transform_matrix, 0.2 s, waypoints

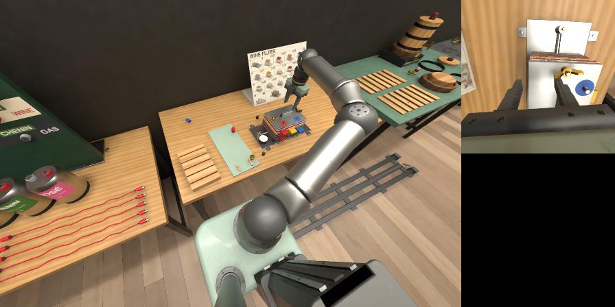R 490 -455 138, 0 0 -100, -99 -13 1, 53. Base. Camera -3 121 677, 51 -23 -83, -41 -91 0
matrix: 0.132 -0.991 -0.005 0.490 -0.991 -0.132 -0.001 -0.455 0.001 0.005 -1.000 0.138; gripper: 0.053
base: 0.000 0.000 0.000

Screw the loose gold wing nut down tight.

matrix: 0.226 -0.974 -0.005 0.495 -0.974 -0.226 -0.002 -0.474 0.001 0.005 -1.000 0.137
